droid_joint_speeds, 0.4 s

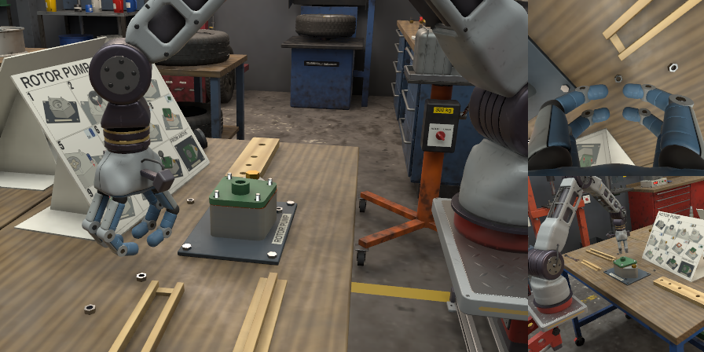R joints -21 38 97 0 45 -37, 855 208 45, 1 0 -100, 53 85 0, 18, tips 18 -17 131, 18 17 130, -18 17 131, -18 -17 130. Torso joints 344. Base. Camera 554 849 405, 16 -92 -34, -98 -18 1

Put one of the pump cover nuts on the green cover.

[-0.02, 0.10, -0.03, 0.00, -0.07, -0.05, 0.86, 0.000, 0.000, 0.000, 0.000, 0.000, 0.000, 0.000, 0.000, 0.000, 0.000, 0.000, 0.000, 0.000, 0.000, 0.000, 0.000]
